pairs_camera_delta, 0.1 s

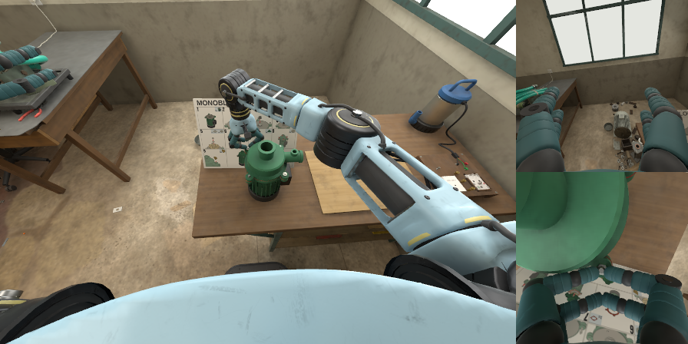R -40 -94 632, 9 60 79, -96 27 -10, 4, tips 19 -11 109, 19 10 109, -19 6 107, -19 -5 108. L -456 -192 296, -12 -80 59, 98 -2 18, 112, tips 19 66 131, 19 -66 131, -19 -66 131, -19 66 131. Base. Camera 675, 0 -54 -84

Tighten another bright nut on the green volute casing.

R: position x=+0 y=+0 z=+2 rotation rx=+0.4 ry=+0.3 rz=+0.3 grip=+6 thumb thumb_x=+0 thumb_y=-3 thumb_z=+0 index index_x=+0 index_y=+3 index_z=+0 middle middle_x=+0 middle_y=+3 middle_z=+0 ring ring_x=+0 ring_y=-3 ring_z=+0 | L: position x=+0 y=+0 z=+0 rotation rx=-0.1 ry=+0.0 rz=+0.0 index index_x=+0 index_y=+0 index_z=+0 middle middle_x=+0 middle_y=+0 middle_z=+0 | base forward=+0 left=+0 turn_left=+0.0
